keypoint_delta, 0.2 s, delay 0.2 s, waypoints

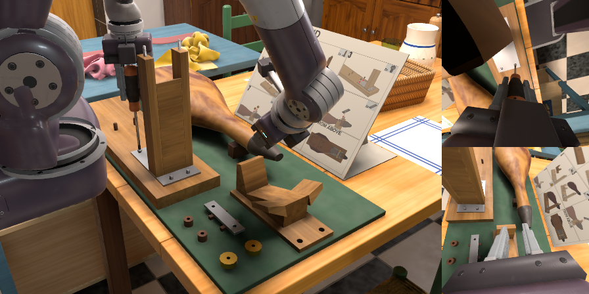R 85 387 725, -20 67 71, 78 -33 53, 30. L -189 357 862, 0 100 0, -99 0 -12, 30. Base. Camera 1310, 0 50 87, 100 1 0

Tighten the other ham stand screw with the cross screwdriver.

R500500500500500499500500499 L497502502536500519468500481 B500500500
